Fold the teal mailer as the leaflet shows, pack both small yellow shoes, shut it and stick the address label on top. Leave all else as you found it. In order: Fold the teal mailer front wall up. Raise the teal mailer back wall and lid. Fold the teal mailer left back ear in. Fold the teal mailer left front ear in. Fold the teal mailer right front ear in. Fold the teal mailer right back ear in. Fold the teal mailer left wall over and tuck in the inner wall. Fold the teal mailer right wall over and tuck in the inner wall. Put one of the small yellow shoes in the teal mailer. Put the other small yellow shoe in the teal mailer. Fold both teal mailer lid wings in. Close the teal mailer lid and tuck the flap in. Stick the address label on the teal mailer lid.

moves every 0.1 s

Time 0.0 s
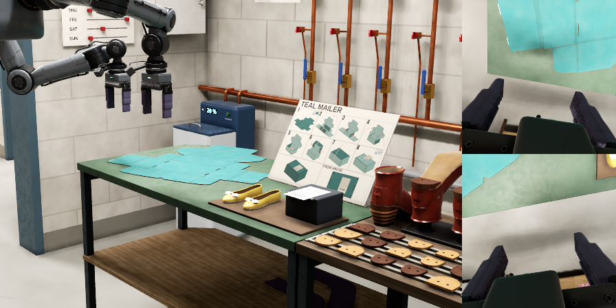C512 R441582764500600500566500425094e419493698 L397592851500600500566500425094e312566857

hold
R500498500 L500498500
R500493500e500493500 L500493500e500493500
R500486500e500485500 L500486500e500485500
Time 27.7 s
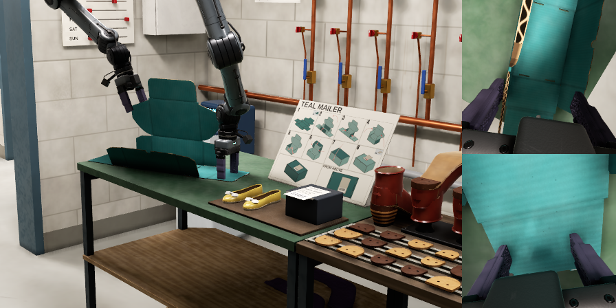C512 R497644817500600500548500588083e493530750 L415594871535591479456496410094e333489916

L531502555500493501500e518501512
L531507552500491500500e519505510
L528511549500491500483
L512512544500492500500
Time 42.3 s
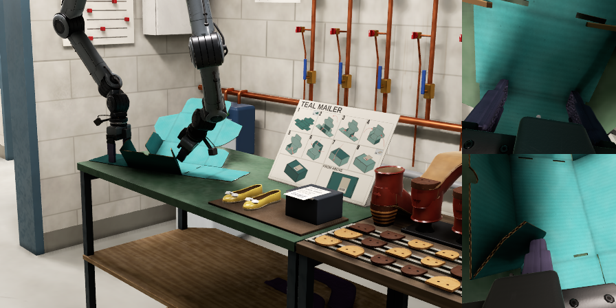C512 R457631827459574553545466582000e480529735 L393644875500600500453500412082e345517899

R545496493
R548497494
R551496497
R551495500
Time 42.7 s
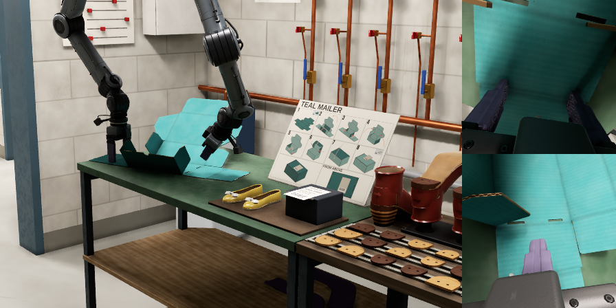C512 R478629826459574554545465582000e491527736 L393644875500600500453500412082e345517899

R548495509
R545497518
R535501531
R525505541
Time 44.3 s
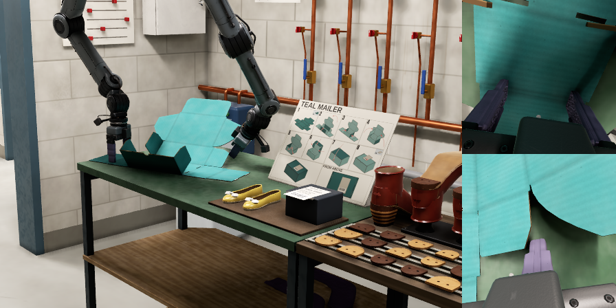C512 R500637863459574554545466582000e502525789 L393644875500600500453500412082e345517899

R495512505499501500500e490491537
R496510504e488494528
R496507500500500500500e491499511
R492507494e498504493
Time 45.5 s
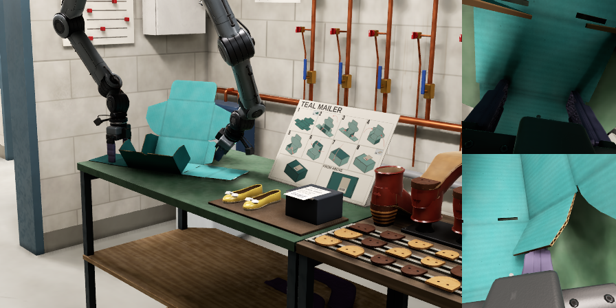C512 R485634846459574553546466582000e502528759 L393644875500600500452500412082e345517899

R471482496e489502475
R469486507e486505489
R469491516
R473499522
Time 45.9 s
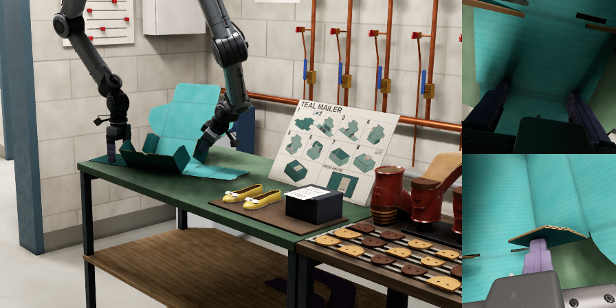C512 R472629851459574554546466582000e497530754 L393644875500600500452500412082e345517899

R475507523
R480513523
R486516521
R492514513
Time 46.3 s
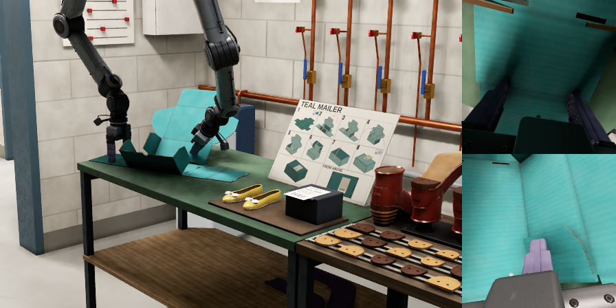C512 R464635861459574554546466582000e491533765 L393644875500600500452500412082e345517899

R497509506
R500505501
hold
hold
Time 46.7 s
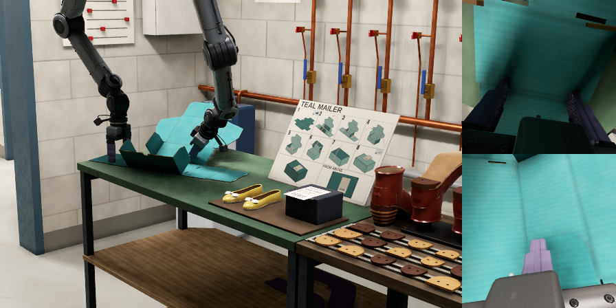C512 R463636862459574554546466582000e490533769 L393644875500600500452500412082e345517899

hold
hold
R501499496
R506491487
R512484477
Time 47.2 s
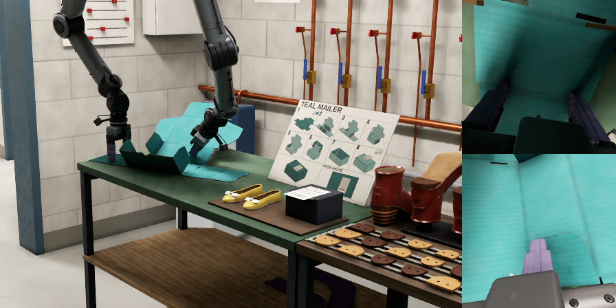C512 R464634860459574554546466582000e491533766 L393644875500600500452500412082e345517899

R520484471
R524487471499500499518
R529488477493500497500
R530488485485500495540
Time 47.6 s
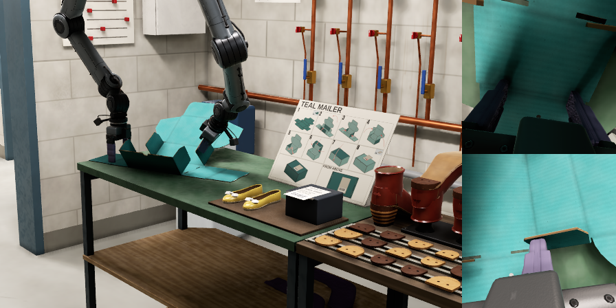C512 R474628849461577550545469584000e498529754 L393644875500600500452500412082e345517899

R527486495480500494500
R521484500477500493540
R515483503475501492540
R508483504474501491540
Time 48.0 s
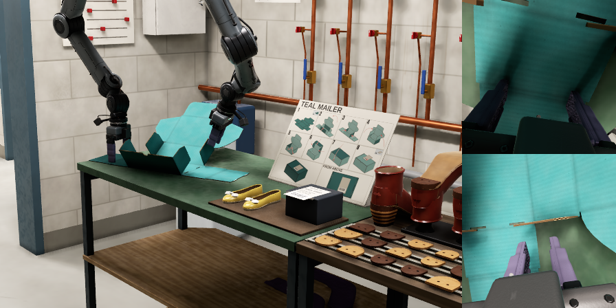C512 R484621849470593522544493589038e505527763 L393644875500600500452500412082e345517899

R496486505474500491540
R486488507474500491540
R479490507476500492528
R478492506481500493500
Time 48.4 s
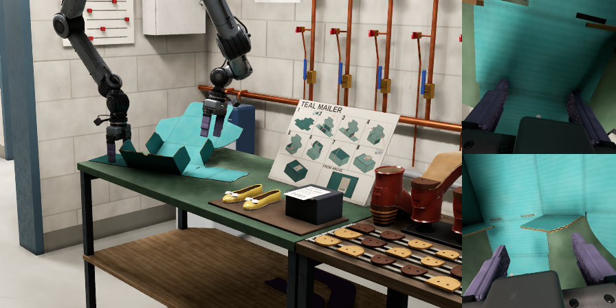C512 R479616852483598486546520587094e499526791 L393644875500600500452500412082e345517899

R486496502488500495500
hold
R500500498
hold
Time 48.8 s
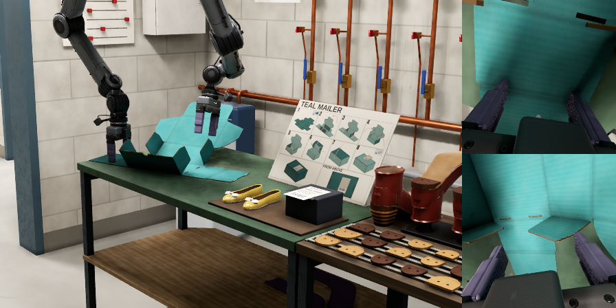C512 R476615853487596476547527584094e495524800 L393644875500600500452500412082e345517899

hold
hold
R499508496501500500500
R498516494502501499500
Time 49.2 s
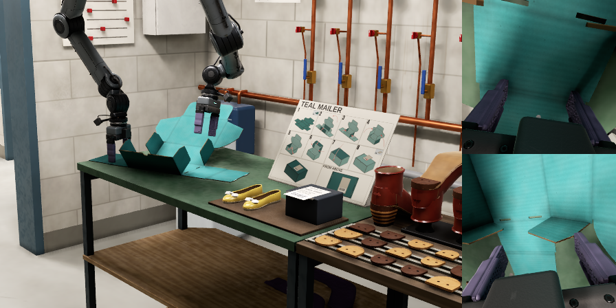C512 R475616853487596477547526584094e495525800 L393644875500600500452500412082e345517899

R495515489503501498500
R493508487505500497500
R490504480505500497500
R488503475504500498500
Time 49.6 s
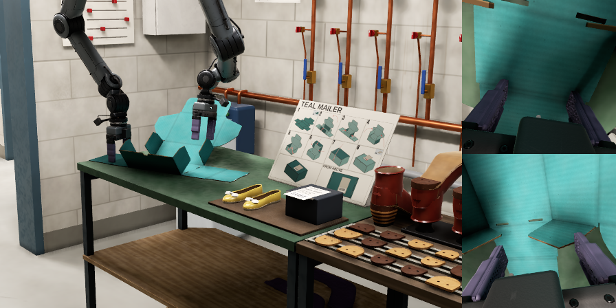C512 R473619849492599485549517586094e496528789 L393644875500600500452500412082e345517899

R487503472502500499500
R486504472500500500500
R486506472
R487507472495500503500
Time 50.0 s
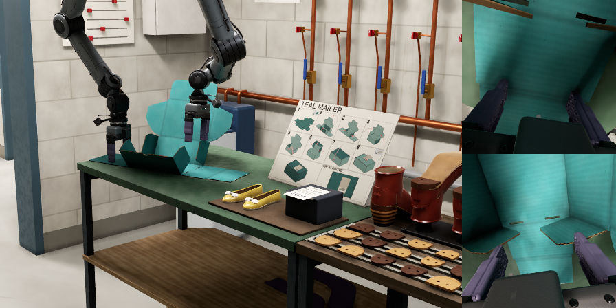C512 R467618839494599490549511586094e496531776 L393644875500600500452500412082e345517899

R487507472492500505500
R488508475491500505500
R492510483498500500500
R498510492505500496489
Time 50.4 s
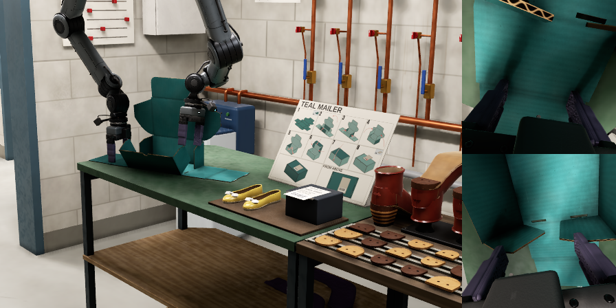C512 R462620831491599485549517586094e494532772 L393644875500600500452500412082e345517899

R502507498505499497500
R504506502501500499475
R503507503501500499500
R503508503503500499474
